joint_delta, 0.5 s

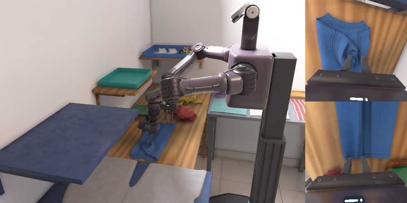R joints 91 36 -120 88 -60 1 -127, 499 -208 836, 1 0 -100, 100 -1 1, 27. L joints 88 22 -117 82 -54 -13 59, 569 101 842, 28 -1 -96, 96 -1 28, 27. Torso joints 770. Base. Camera 138 1322 1624, 27 -88 -39, -96 -28 -3

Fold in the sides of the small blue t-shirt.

R523484532574455487582505 L541536523586398589548505
